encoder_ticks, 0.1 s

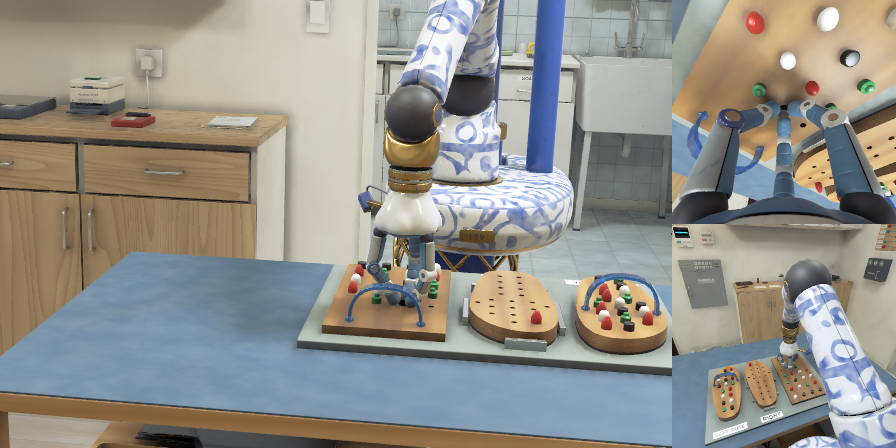R joints -5 45 -17 90 17 46 -125, 574 -59 839, 1 0 -100, -28 96 0, 11, tips 0 -14 147, 12 7 147, -11 6 147. Torso joints 516. Base. Camera 1938 19 1269, -96 -13 -24, -14 99 3
1994,2566,1860,3077,2236,2574,629,11,0,-14,147,12,7,147,-11,6,147,516,0,0,2048

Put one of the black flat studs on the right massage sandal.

1995,2567,1860,3076,2236,2575,630,0,0,-7,144,4,2,143,-4,3,143,516,0,0,2048
